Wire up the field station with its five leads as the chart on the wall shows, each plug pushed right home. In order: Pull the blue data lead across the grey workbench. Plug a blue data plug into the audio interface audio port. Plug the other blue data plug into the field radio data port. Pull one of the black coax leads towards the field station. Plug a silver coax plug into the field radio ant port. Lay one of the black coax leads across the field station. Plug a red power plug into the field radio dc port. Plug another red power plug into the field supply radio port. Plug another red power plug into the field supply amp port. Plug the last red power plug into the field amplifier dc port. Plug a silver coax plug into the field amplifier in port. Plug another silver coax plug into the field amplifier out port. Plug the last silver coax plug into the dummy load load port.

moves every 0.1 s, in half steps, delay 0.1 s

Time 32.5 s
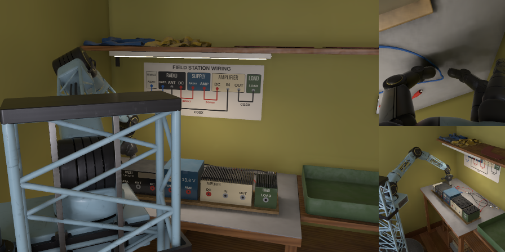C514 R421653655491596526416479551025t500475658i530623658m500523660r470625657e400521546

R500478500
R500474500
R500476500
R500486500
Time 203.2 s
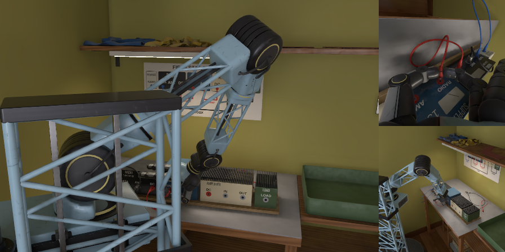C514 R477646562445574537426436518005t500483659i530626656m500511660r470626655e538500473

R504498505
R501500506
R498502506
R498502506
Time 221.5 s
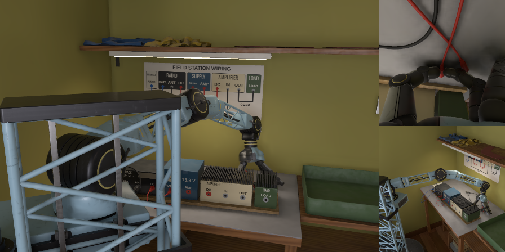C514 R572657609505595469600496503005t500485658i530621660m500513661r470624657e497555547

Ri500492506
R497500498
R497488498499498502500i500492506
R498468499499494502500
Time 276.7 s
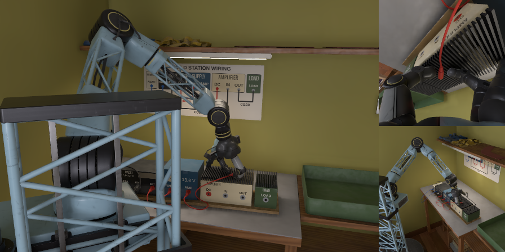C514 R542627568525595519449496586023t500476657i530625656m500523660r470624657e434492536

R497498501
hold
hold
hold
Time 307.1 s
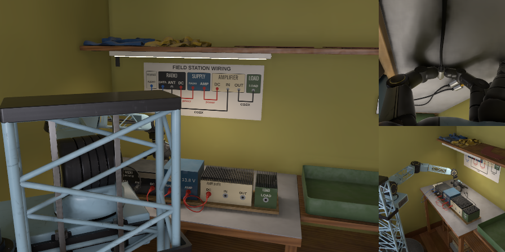C514 R478656640531595504496497600009t500481657i530626655m500514659r470626655e385566550

R500462500501496503500
R502430497501490503500
R506406494499484504500
R511392490499474504500
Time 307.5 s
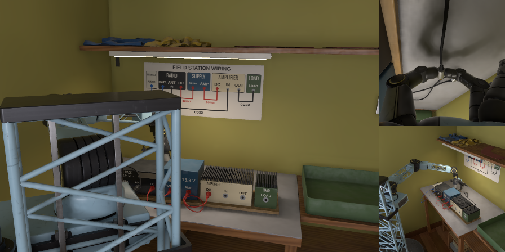C514 R478642639528596507489496599009t500481657i530626655m500514659r470626655e384556549

R518392488498464503500
R524402482499458502500
R530412476500454500500
R534418470500450500500
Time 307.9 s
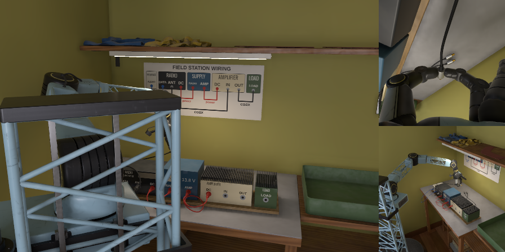C514 R482623636524596514463496593009t500481657i530626655m500514659r470626655e385541547

R540424461501450498500
R549438446501454498500
R558454430503460499500
R567468420504464501500
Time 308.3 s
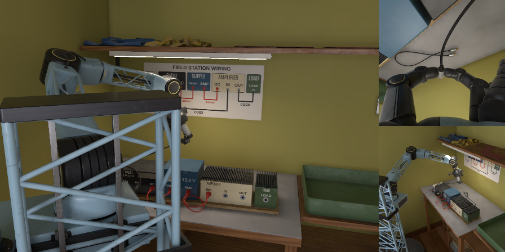C514 R492608626518596523432495573009t500481657i530626655m500514659r470626655e389522542

R572480408504468501500
R574486405504472501500
R572488404506474502500
R570490400505474503500
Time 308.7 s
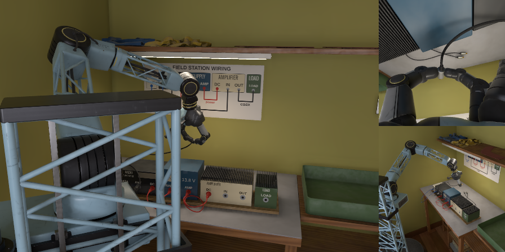C514 R507604607511595531417492554009t500481657i530626655m500514659r470626655e399504537

R566494395506476506500
R555500390507480512500e582448484
R545506384506484516500
R537514381505488518500
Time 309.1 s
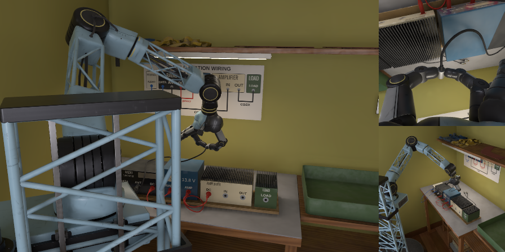C514 R519604583499593537409483539009t500481657i530626655m500514659r470626655e416491533

R530520381505492522500
R524520382504492524500
R525520385504492524500
R523526396504492524500e605510504
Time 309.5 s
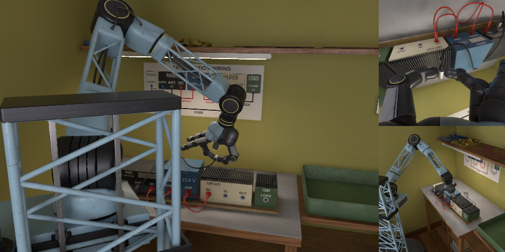C514 R525608554480589542411466530009t500481657i530626655m500514659r470626655e443483529

R521534409502492525500
R518546428501490527500
R516566453500488529500
R515580477499488531500
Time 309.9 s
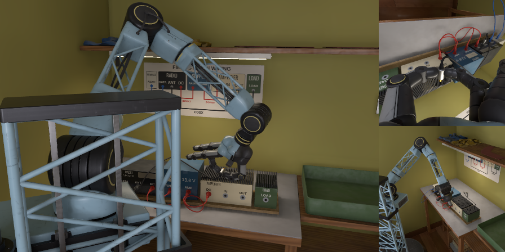C514 R527616540463583543416451524009t500481657i530626655m500514659r470626655e460487530

R514594504499490531500
R511602527499490528500
R509592542499492521500
R508572543498496513500
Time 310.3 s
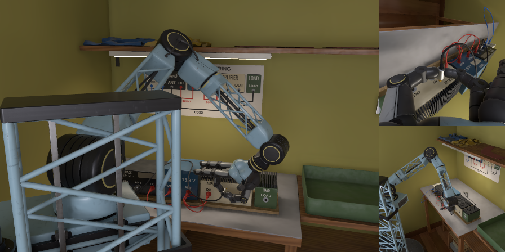C514 R530636542443573538427434518009t500481657i530626655m500513659r470626655e483507537

R505546532500498507500e520552518
R502528523
R501512513
hold
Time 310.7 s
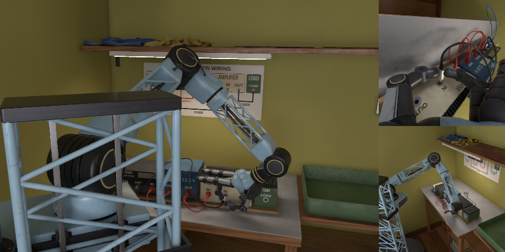C514 R531645548439570537430430517009t500481657i530626655m500513659r470626655e489519541

R500500500
hold
hold
R502500504497498501500
R503500509496496502500
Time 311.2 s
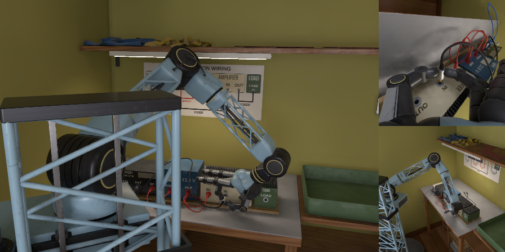C514 R531645549439570537430431517009t500481657i530626655m500513659r470626655e489520541

R501500513494494501500
R501498513494494501500
R501498513494494501500
R502500511
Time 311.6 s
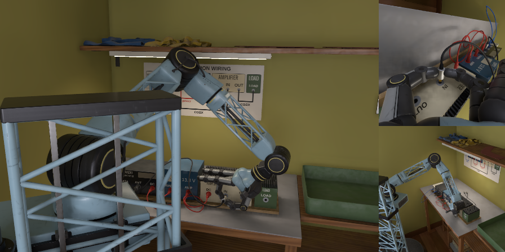C514 R531645551437571532430430517009t500481657i530626655m500513659r470626655e488521542

R500500507498498499500
R498502506
R498502506500500500500
R499502504
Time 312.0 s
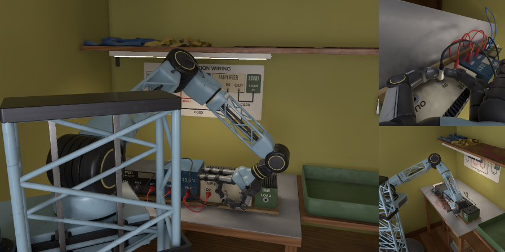C514 R532646553437571530430431517009t500481657i530626655m500513659r470626655e487522543

R499502504
R498502506
R500500500
hold
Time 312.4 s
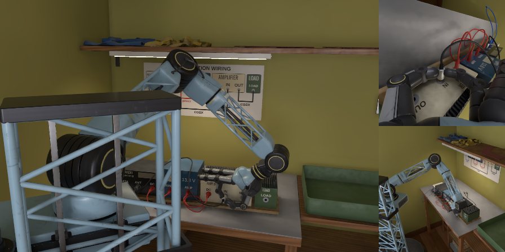C514 R532646554436571530430431517009t500482657i530626655m500513659r470626655e487523543

R498500499
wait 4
R501498503
R505496510500498500500
R509494515
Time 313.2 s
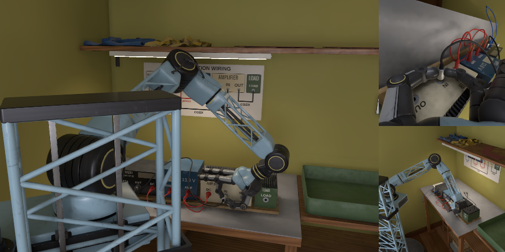C514 R532646554436571530430431517009t500481657i530626655m500513659r470626655e487523543

R510492518
R509492515
R507494514503498499500
R506494513
